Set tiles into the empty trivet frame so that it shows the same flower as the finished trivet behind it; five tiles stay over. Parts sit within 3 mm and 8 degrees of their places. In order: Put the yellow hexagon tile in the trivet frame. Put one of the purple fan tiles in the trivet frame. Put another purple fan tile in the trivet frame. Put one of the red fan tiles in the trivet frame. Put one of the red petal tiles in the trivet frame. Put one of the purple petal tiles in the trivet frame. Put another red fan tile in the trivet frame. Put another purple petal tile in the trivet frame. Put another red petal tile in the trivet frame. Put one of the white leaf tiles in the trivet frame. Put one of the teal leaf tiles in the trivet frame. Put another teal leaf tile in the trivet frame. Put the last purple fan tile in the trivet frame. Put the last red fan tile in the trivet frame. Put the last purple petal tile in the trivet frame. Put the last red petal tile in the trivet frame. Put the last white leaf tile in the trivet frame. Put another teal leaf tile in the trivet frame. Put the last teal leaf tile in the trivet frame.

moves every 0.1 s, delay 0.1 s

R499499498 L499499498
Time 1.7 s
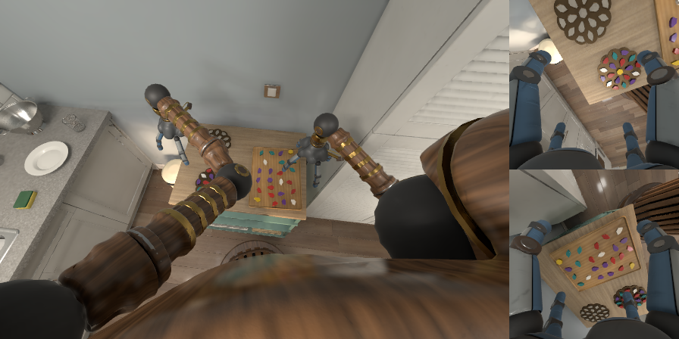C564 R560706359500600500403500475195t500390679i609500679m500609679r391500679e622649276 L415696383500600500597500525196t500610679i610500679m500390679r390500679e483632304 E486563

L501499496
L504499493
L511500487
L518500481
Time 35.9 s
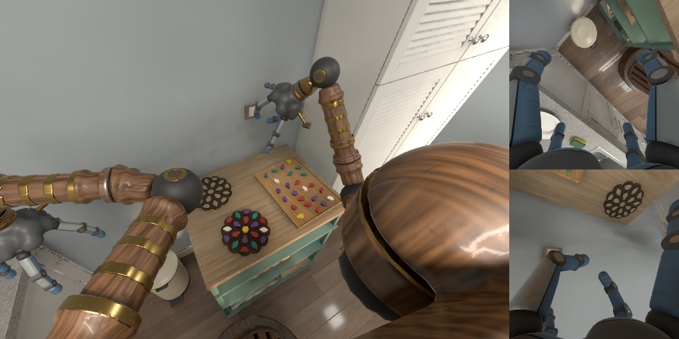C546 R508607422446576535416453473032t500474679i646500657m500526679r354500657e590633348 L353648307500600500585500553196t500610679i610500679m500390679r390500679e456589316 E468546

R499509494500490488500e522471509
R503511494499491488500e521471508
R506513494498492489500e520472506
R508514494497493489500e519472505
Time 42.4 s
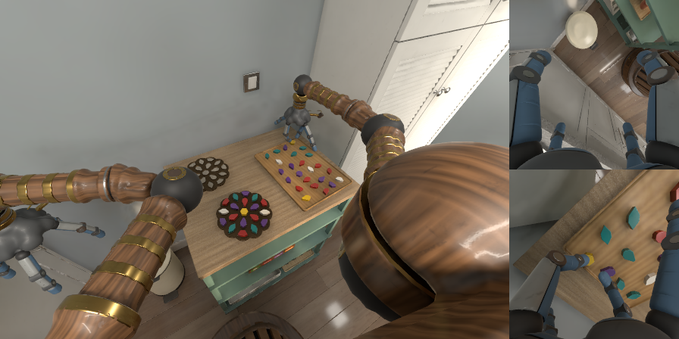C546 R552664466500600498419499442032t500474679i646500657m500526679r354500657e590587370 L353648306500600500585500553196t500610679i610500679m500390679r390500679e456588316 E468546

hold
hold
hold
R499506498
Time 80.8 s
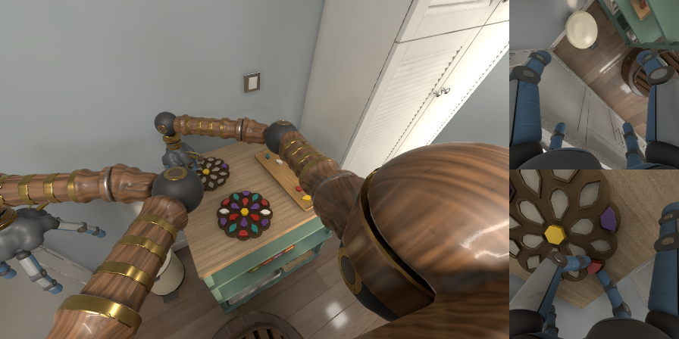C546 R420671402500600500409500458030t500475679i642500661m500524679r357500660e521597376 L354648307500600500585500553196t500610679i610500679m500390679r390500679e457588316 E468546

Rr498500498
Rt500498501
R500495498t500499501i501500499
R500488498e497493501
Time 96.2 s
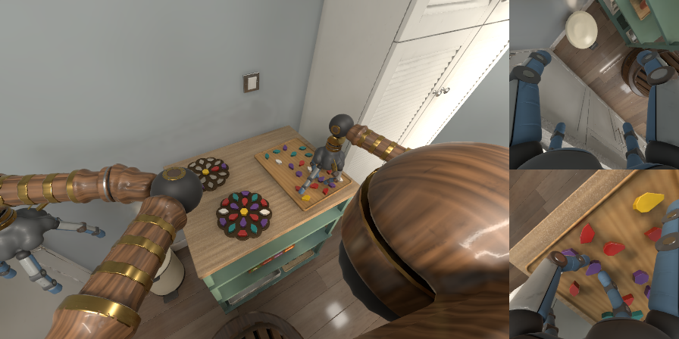C546 R576671399500600500437500578030t500475679i645500659m500524679r354500657e639604316 L353648307500600500585500553196t500610679i610500679m500390679r390500679e455588316 E468546

Rt500506500m500495500
hold
Rt500506500m500494500
Rt500502499m500498499
Rt500502498i499500500m500497498r502500502
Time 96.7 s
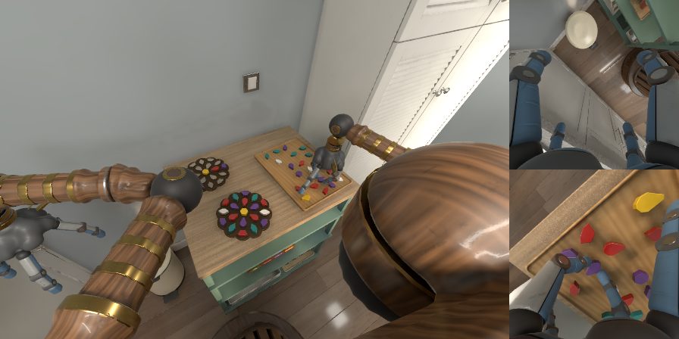C546 R576671399500600500437500578022t500480680i645500659m500521680r354500657e639604316 L353648307500600500585500553196t500610679i610500679m500390679r390500679e455588316 E468546

Ri499500501r503500503
R500495498i499500501
R500488498e501492504
R496482499
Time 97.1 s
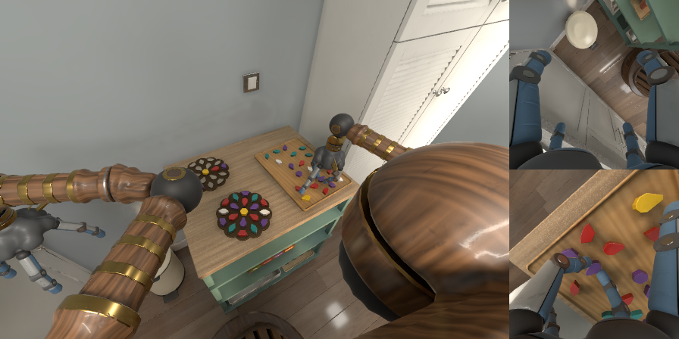C546 R576669399500600500437500578022t500480679i642500661m500521679r357500660e639602316 L353648307500600500585500553196t500610679i610500679m500390679r390500679e455588316 E468546

R491481499
R482485500500501500500
R470490501
R459494501500502500500
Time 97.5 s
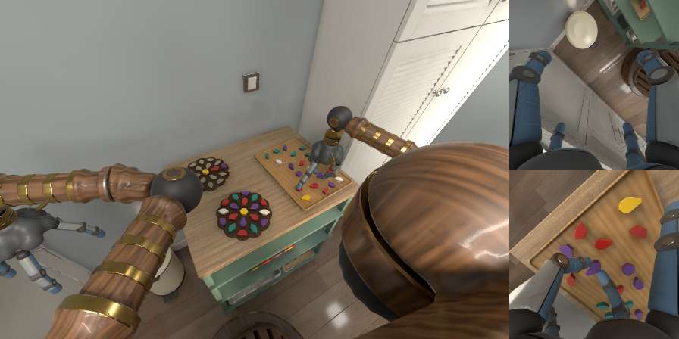C546 R568663400500600500438500579022t500480679i643500661m500521679r357500660e637600322 L353648307500600500585500553196t500610679i610500679m500390679r390500679e455588316 E468546

R452497501500502500500e479502533
R448499501500502500500e475502536
R447499501500502500500e472504536
R446499501500503500500e470506535
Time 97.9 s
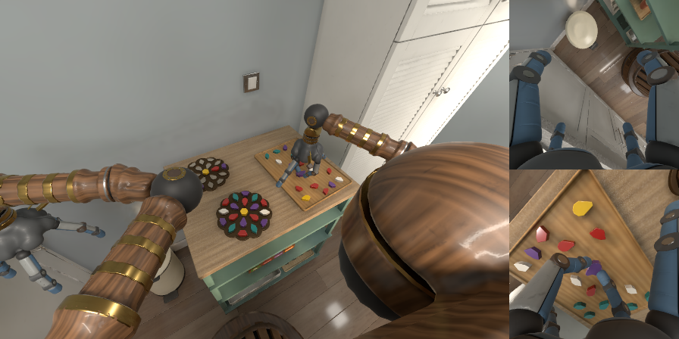C546 R547662401501600500441501581022t500480679i643500661m500521679r357500660e627602336 L353648307500600500585500553196t500610679i610500679m500390679r390500679e456588316 E468546

R447499501500503501500e467506534
R447499501500502501500e466504533
R447499502500502501500
R447499502501502500500
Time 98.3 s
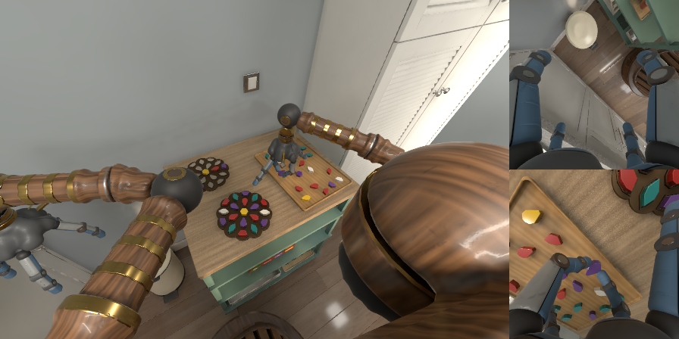C546 R523662402500600499444501583022t500480679i643500661m500521679r357500660e613603351 L353648307500600500585500553196t500610679i610500679m500390679r390500679e456588316 E468546

R447499501501502500500
R447498501501502501500
R447498502500502501500e458500526
R447499501500503501500e456498525
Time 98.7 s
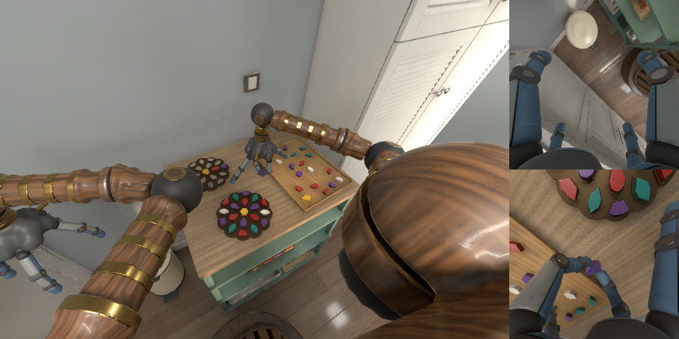C546 R500662403500600499447501585022t500480679i643500661m500521679r357500660e595604363 L353648307500600500585500553196t500610679i610500679m500390679r390500679e456588316 E468546

R447499501501503500500e454499522
R447499501501502500500e453498520
R447498501501502501500
R447498502501502501500
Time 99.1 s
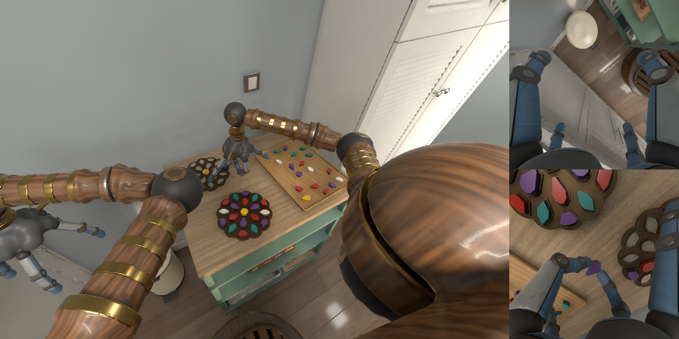C546 R477662405501600499451501587022t500480679i643500661m500521679r357500660e575603372 L353648307500600500585500553196t500610679i610500679m500390679r390500679e456588316 E468546

R447499502501502501500
R447499501501502501500e450495511
R448499501501503501500e450493509
R448501501e448494506
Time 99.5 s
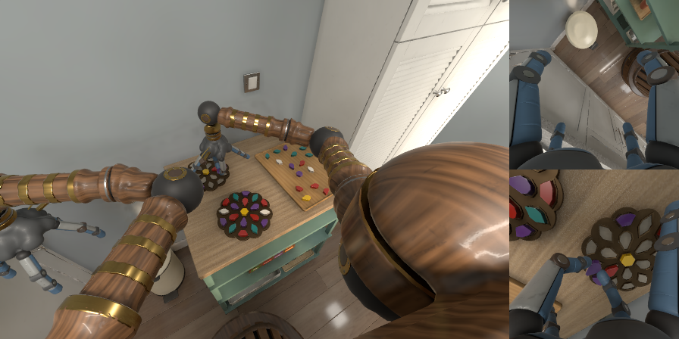C546 R454662406500600499454501589022t500480679i643500661m500521679r357500660e553601377 L354648307500600500585500553196t500610679i610500679m500390679r390500679e457588316 E468546

R447505501501502501500e447497502
R452507501501502501500e450498500
R460507501501502500500
R473505501
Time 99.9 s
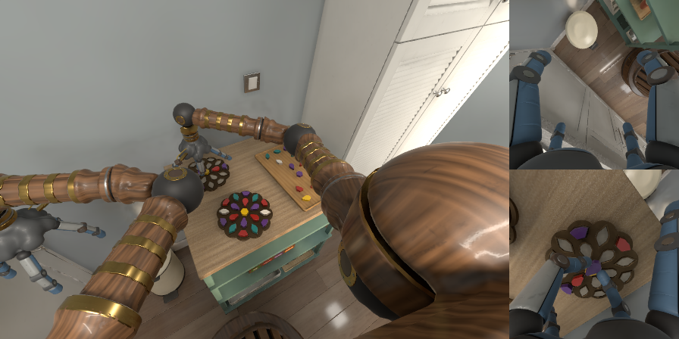C546 R433665407501600499457501590022t500480679i643500661m500521679r357500660e533599377 L354648306500600500585500553196t500610679i610500679m500390679r390500679e457588316 E468546

R486501500501501501500
R496500499
R500499499
hold
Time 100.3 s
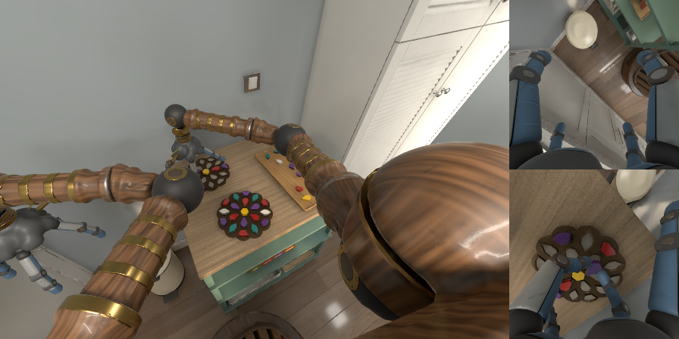C546 R429666407500600500458500591022t500480679i643500661m500521679r357500660e529600377 L354648306500600500585500553196t500610679i610500679m500390679r390500679e457588316 E468546

hold
hold
R500503498
R500506497
R500507498
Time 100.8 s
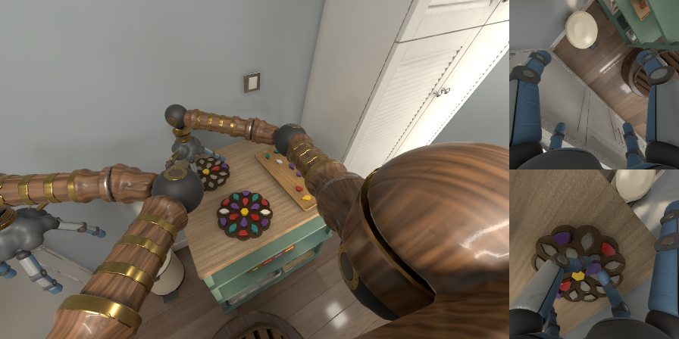C546 R429667407500600500458500591022t500480679i643500661m500521679r357500660e529600376 L354648307500600500585500553196t500610679i610500679m500390679r390500679e457588316 E468546

R500506498
R500504498
hold
hold
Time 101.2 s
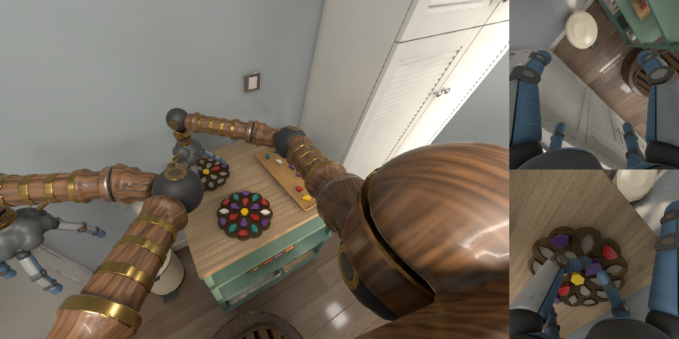C546 R429670407500600500458500591022t500480679i643500661m500521679r357500660e529602376 L354648307500600500585500553196t500610679i610500679m500390679r390500679e457588316 E468546

hold
R500500498500499500500
hold
R500501498
R499501498
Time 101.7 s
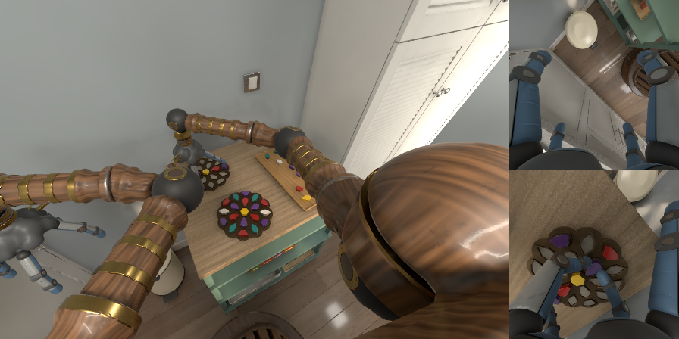C546 R429670407500600500457500590022t500480679i643500661m500521679r357500660e529602376 L354648307500600500585500553196t500610679i610500679m500390679r390500679e457588316 E468546

R499501498
hold
R500499499
hold
